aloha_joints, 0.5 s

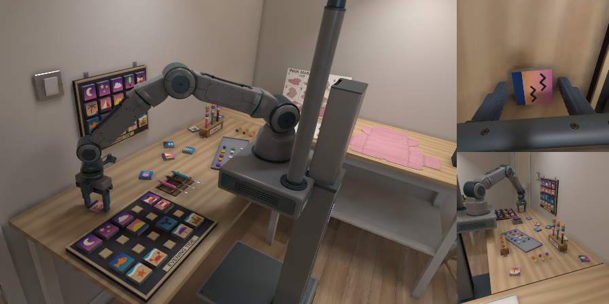R joints -44 67 4 67 -6 46 130, 503 465 817, 1 0 -100, -98 -18 -1, 69. Torso joints 593. Base. Camera -259 1006 1536, 40 -78 -48, -86 -50 9
[-0.774, 1.167, 0.070, 1.178, -0.097, 0.796, 2.262, 0.63, 0.593, 0.000, 0.000, 0.000]

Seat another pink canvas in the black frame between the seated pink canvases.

[-0.776, 1.170, 0.067, 1.180, -0.094, 0.790, 2.269, 0.40, 0.593, 0.000, 0.000, 0.000]
